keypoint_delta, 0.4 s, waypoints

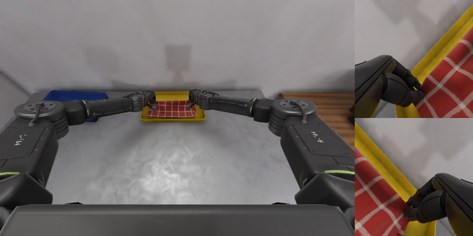R 81 570 535, -8 95 29, -25 -30 92, 0, tips 12 30 106, 19 42 106, 4 43 107, -11 38 102, -23 40 92. L -140 570 528, 8 95 30, -22 31 -93, 0, tips 13 -30 105, 17 -44 106, 3 -42 106, -11 -38 102, -23 -40 91. Base. Head 0 54. Camera 1479, 0 81 58, 100 0 0

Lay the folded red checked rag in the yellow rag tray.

R501527516498498508500500499t502521493i498490496m500492496r500500500l500500500 L499527514501499505501498505t502483494i500509497m501506497r500500500l500500500 B500500500
